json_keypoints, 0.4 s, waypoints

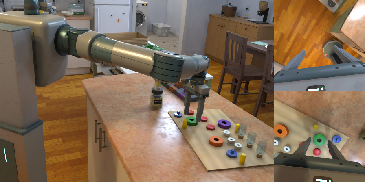R 297 -701 48, 0 0 -100, 58 81 0, 76. L 458 311 305, 0 0 -100, 0 -100 0, 128. Base. Camera -928 -935 668, 85 36 -39, 41 -91 5
{"right": {"points": [297.6, -700.8, 168.3, 269.4, -739.5, 48.3, 325.3, -662.0, 48.3]}, "left": {"points": [458.5, 311.0, 425.4, 458.4, 237.1, 305.4, 458.2, 385.1, 305.4]}, "base": [0.0, 0.0, 0.000]}

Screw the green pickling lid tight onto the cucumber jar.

{"right": {"points": [298.2, -701.5, 141.8, 269.9, -740.5, 21.8, 326.2, -662.5, 21.7]}, "left": {"points": [457.7, 311.2, 425.7, 457.7, 237.1, 305.8, 457.7, 385.1, 305.7]}}
